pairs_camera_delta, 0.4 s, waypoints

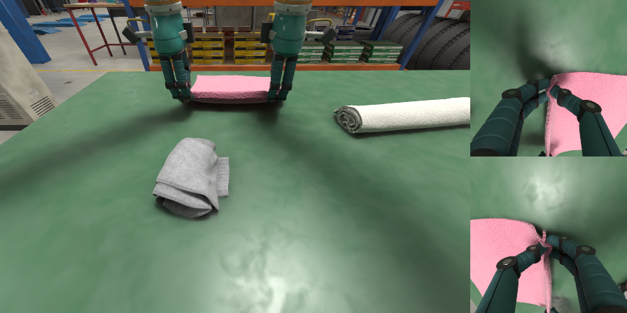R 89 -140 407, -2 67 74, -2 74 -67, 0, tips 0 -10 146, 12 5 147, -12 6 147. L -114 -145 413, 3 68 74, 4 -74 68, 0, tips 0 11 146, 12 -5 147, -12 -5 146. Base. Head 0 43. Camera 1038, 0 -73 -68

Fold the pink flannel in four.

R: position x=+1 y=-22 z=-34 rotation rx=-1.3 ry=-0.4 rz=-0.3 thumb thumb_x=+0 thumb_y=+25 thumb_z=-14 index index_x=+0 index_y=-19 index_z=-10 middle middle_x=+0 middle_y=-19 middle_z=-10 | L: position x=+0 y=-22 z=-36 rotation rx=-1.4 ry=-0.3 rz=-0.2 thumb thumb_x=+0 thumb_y=-24 thumb_z=-13 index index_x=+0 index_y=+18 index_z=-10 middle middle_x=+0 middle_y=+18 middle_z=-9 | base forward=+0 left=+0 turn_left=+0.0
